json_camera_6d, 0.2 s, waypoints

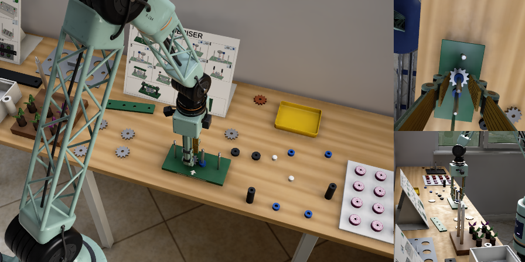R -19 77 1494, -1 64 77, 31 -73 61, 45. Base. Camera 1265, 1 -64 -77
{"arm": {"position": [-0.019, 0.077, 1.494], "rotation": [-0.950, -0.247, 0.192, 0.313, -0.732, 0.605], "gripper": 0.045}, "base": [0.000, 0.000, 0.000]}

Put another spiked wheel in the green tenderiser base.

{"arm": {"position": [-0.019, 0.044, 1.453], "rotation": [-0.950, -0.247, 0.193, 0.313, -0.732, 0.605], "gripper": 0.071}, "base": [0.000, 0.000, 0.000]}
